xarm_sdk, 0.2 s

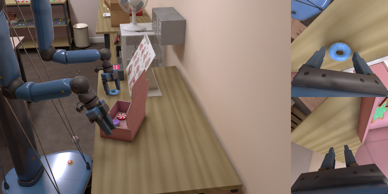R 508 -269 889, 49 -7 -87, 15 99 0, 30. L 392 257 786, 18 -11 -98, 52 86 -1, 81. Base. Camera 774 -1165 1569, -11 86 -50, 99 12 -1
right.set_servo_cartesian([507.6, -269.5, 889.0, 179.9, 29.9, 171.1])
right.set_gripper_position(267)
left.set_servo_cartesian([392.2, 257.4, 785.5, -179.7, 12.0, 149.0])
left.set_gripper_position(731)
base.move(0.0, 0.0, 0.0)

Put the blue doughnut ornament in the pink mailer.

right.set_servo_cartesian([507.7, -269.7, 888.8, 179.9, 29.9, 171.1])
left.set_servo_cartesian([393.9, 256.6, 777.5, -179.7, 12.0, 149.4])
left.set_gripper_position(719)
base.move(0.0, 0.1, 0.0)
